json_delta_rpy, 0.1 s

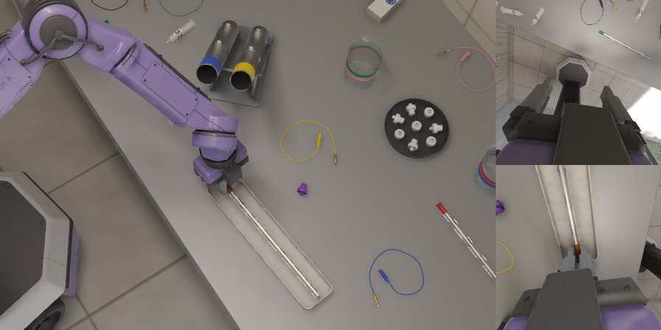R 450 -524 24, -2 -13 -99, -99 12 0, 11. L 424 -1 299, 0 0 -100, 0 -100 0, 94. Camera 46 -937 1559, 28 25 -93, 70 -72 2

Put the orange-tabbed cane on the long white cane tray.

{"right": {"grip": 0.00}}
